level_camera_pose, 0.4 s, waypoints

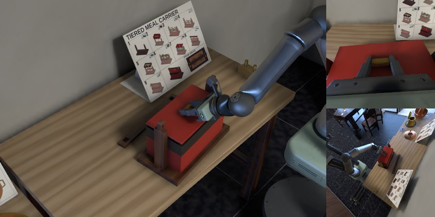R 96 879 975, -66 54 52, 62 0 79, 44. Base. Camera 1849, 1 67 74, 100 -1 0
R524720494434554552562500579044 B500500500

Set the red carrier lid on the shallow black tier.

R524722494435555552562500578034 B500501500
